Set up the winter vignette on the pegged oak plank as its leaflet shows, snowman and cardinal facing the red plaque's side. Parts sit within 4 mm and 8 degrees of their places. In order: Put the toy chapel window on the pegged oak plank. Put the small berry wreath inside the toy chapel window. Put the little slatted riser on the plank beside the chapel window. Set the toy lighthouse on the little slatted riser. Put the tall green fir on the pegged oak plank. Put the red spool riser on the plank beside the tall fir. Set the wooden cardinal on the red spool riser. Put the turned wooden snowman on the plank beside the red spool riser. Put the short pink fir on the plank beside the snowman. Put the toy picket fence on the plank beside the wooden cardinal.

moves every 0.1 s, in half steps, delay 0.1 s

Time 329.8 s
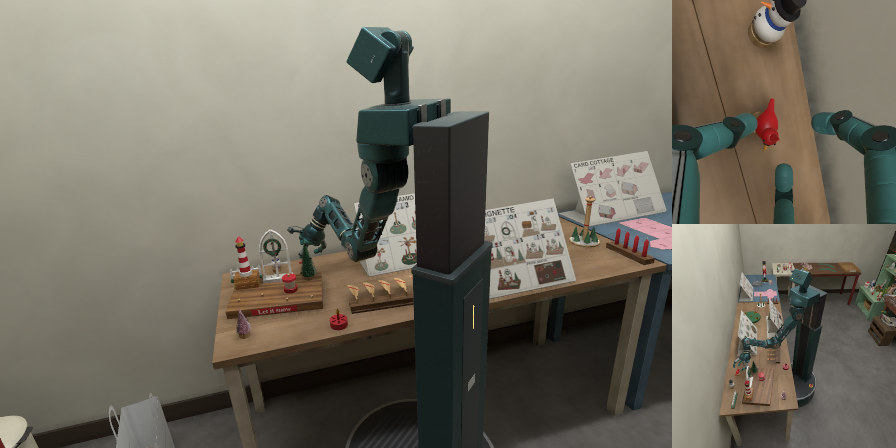C521 R453676628466579551550469581059t500463652i533519652m467519652e508641554

R493548510t500501500i498499500m502499500
R496536508t500504500i496498500m504498500
R496524505
Ri496498500m503498500
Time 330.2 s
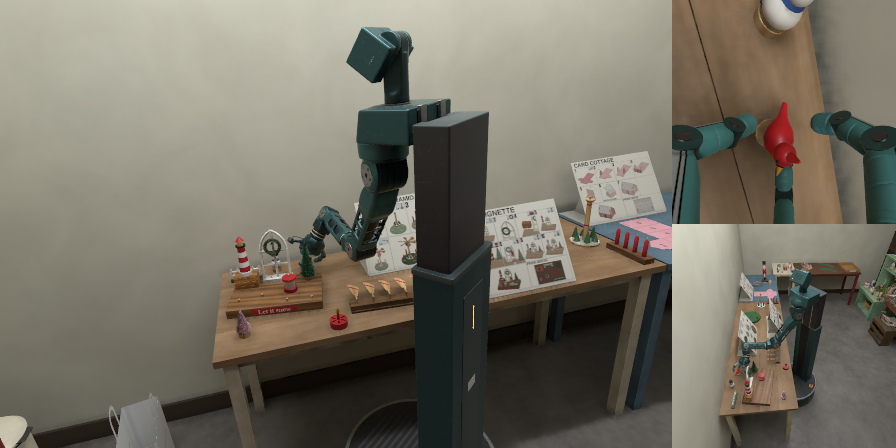C521 R452685630466579551550469581054t500465652i530518652m469518652e507640555

R500502500t500500501i498499500
Rt500505499i493496498m507496498
Rt500504500i497498500m503498500
Rt500504501i497498501m503498501
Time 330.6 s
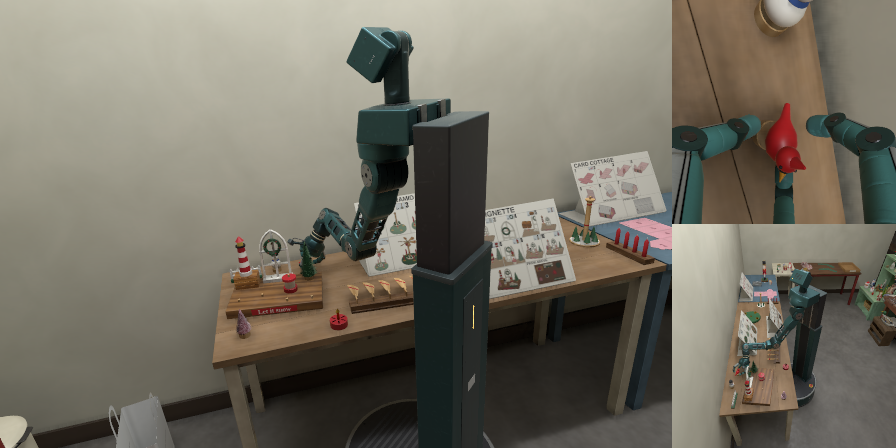C521 R452686630466579552550469581044t500469652i526515652m474515651e507640555

Rt500503501i498499501m502499501
Rt500504501i497498501m503498501
Rt500506500i495497500m504498500
Rt500506500m504498500
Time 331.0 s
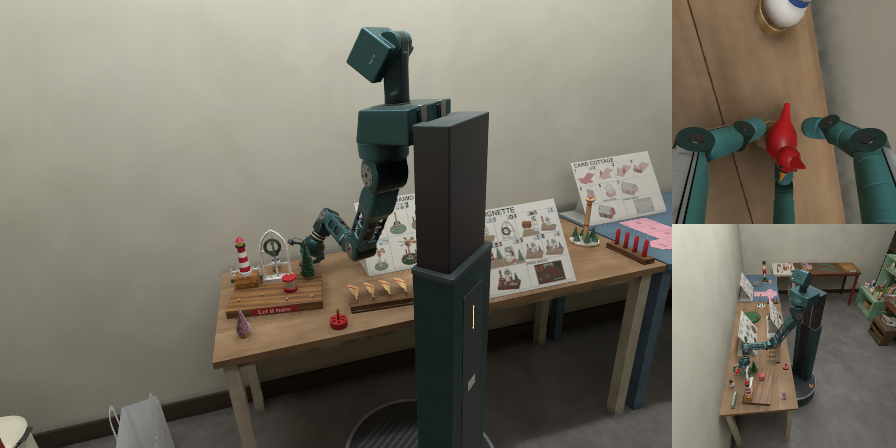C521 R452686630466579551550469581037t500473653i523513653m477514652e507640555

Rt500506500i495497500m504497500
Rt500506500i495497500m504498500
Rt500502500i499499500m501500500
Rt500506497i493496496m507496497
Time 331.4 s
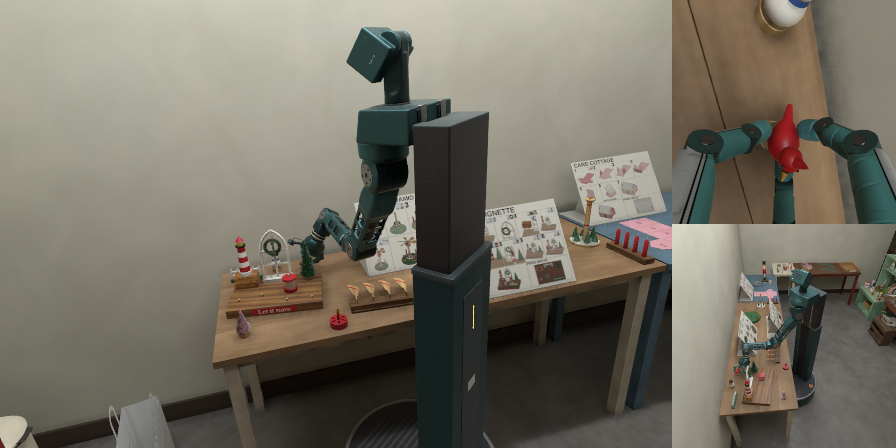C521 R452686630466579551550469581029t500479654i519511654m479512653e507640555

Rt500510494i487492492m513492493
Rt500514493i483490490m517490491
Rt500509496i489494495m511493495
hold
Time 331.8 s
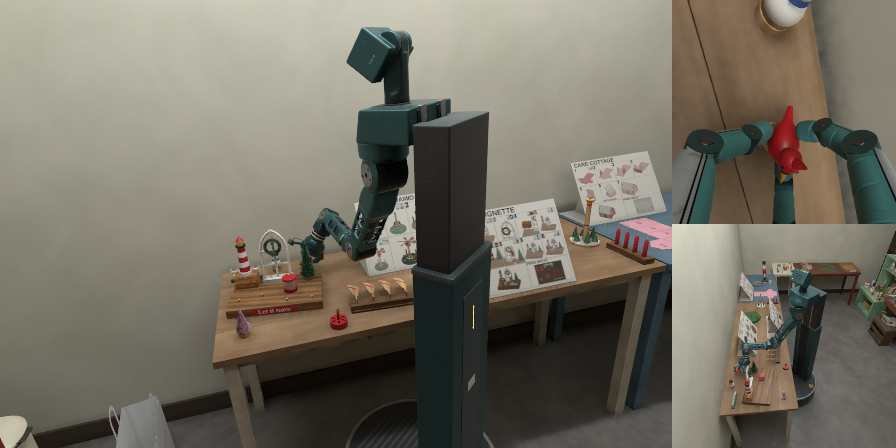C521 R452686630466579551550469581026t500480652i518510652m481511652e507640555

hold
R499478498
R498450494
R495418486500502500500
